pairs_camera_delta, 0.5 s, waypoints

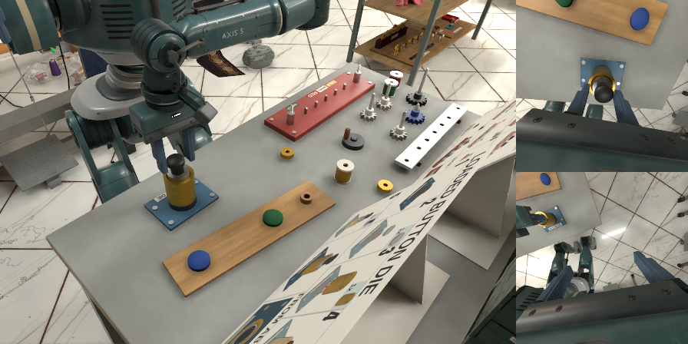R -387 -161 481, -3 73 68, -78 41 -48, 110. L -144 -22 676, -3 73 68, -78 41 -47, 44. Base. Camera 566, 3 -73 -68

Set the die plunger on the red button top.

L: position x=+2 y=-35 z=-27 rotation rx=+0.1 ry=+0.0 rz=+0.0 grip=+12 | base forward=+0 left=+0 turn_left=+0.0
